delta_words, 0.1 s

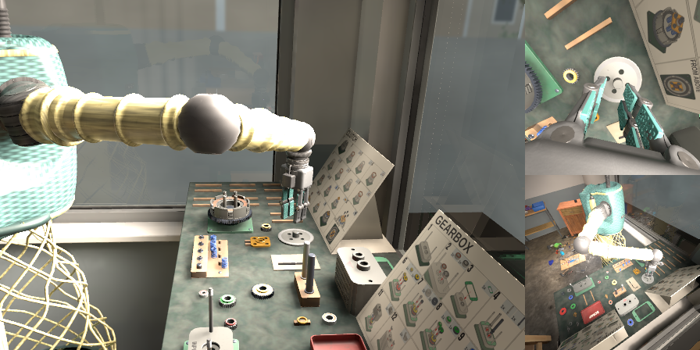R 107 559 1251, -2 100 -1, 78 1 -62, 32. Base. Camera 640, 1 33 94, 100 -3 0

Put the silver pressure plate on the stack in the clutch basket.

R right 8 down 15 near 2 tipaway 1 cw 1 tipright 1 close 1 B500500500
